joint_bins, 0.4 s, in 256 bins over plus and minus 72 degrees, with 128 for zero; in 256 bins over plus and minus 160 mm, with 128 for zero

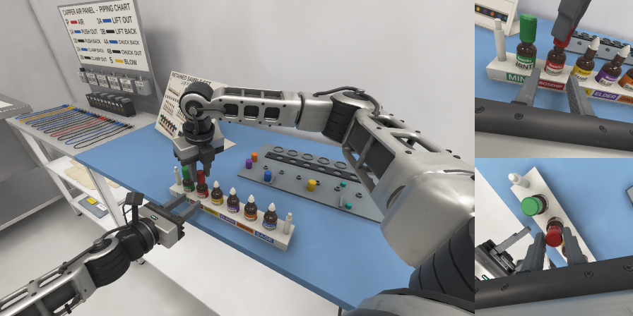R joints 91 44 -87 97 -96 87 49, 504 -197 104, 18 1 -98, 6 -100 0, 27. L joints 58 19 -87 91 -11 -8 -108, 484 -148 45, 42 -89 -18, -90 -43 0, 41. Torso joints 389. Base. Camera 113 -50 422, 69 -47 -55, -57 -82 0

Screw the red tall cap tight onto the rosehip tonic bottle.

128 124 129 118 137 133 82 79 130 116 128 114 128 130 129 94 128 128 128 128
